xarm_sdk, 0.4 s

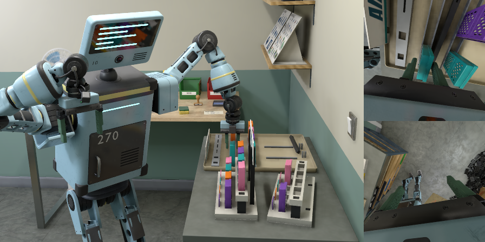R 380 -299 410, 0 -1 -100, 0 -100 1, 110. L 169 573 100, -2 1 -100, 72 70 -1, 38. Base. Camera 1597 -899 833, -74 61 -28, 64 77 -3
right.set_servo_cartesian([380.1, -299.4, 410.4, 179.6, 0.1, 0.1])
right.set_gripper_position(850)
left.set_servo_cartesian([168.6, 572.5, 99.5, -179.6, -0.9, 134.1])
left.set_gripper_position(297)
base.move(0.0, 0.0, 0.0)

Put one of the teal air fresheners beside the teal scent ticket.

right.set_servo_cartesian([380.2, -299.3, 410.2, 179.6, 0.1, 0.1])
left.set_servo_cartesian([168.7, 572.6, 99.4, -179.6, -0.9, 134.1])
left.set_gripper_position(3)
